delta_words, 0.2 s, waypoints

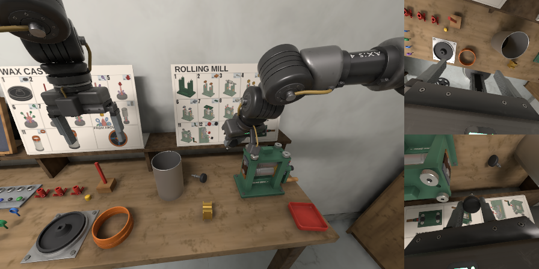R 107 295 437, -14 85 50, -96 1 -28, 36. L -268 204 322, 0 100 0, 100 0 10, 110. Base. Camera 497, 0 52 85, 100 0 0

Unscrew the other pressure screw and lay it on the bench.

R left 17 down 45 away 1 tipaway 3 cw 11 tipleft 1 close 9 L right 0 tipaway 0 B500500500
